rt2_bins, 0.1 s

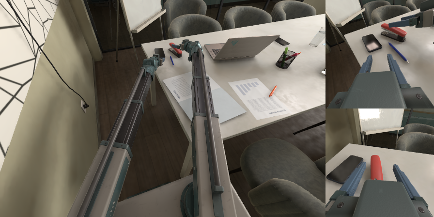R 1000 -478 829, 94 8 -33, 8 -100 0, 72. L 886 -300 813, 78 -48 -40, -53 -85 -1, 40. Camera 35 -26 1365, 60 -21 -77, -33 -95 0

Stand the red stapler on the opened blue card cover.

0 133 131 123 127 134 135 25 128 128 128 128 128 128 128
